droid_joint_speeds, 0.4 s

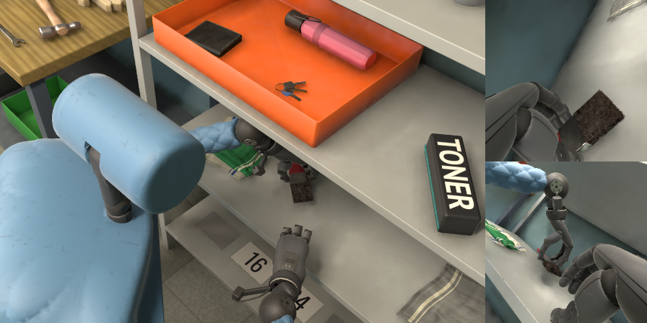R joints 73 21 -89 107 -9 -25 63, 522 151 64, 28 58 -77, 33 69 64, 31, tips 17 23 123, 26 70 125, 6 70 125, -15 70 121. L joints 25 39 1 124 26 -77 13, 594 367 60, 14 12 -98, -99 7 -13, 43, tips 17 -16 124, 26 -76 125, 6 -76 125, -15 -69 121. Torso joints 79. Camera 289 -519 1087, 12 68 -73, 99 -16 2

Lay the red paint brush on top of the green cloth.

[0.00, 0.00, 0.00, 0.00, 0.00, 0.00, 0.00, 0.68, 0.000, 0.000, 0.000, 0.000, 0.000, 0.000, 0.000, 0.000, 0.000, 0.000, 0.000, 0.000, -0.15, -0.16, 0.12, 0.18, -0.54, -0.33, 0.50, 0.71, 0.000, 0.000, 0.000, 0.000, 0.000, 0.000, 0.000, 0.000, 0.000, 0.000, 0.000, 0.000, 0.000]
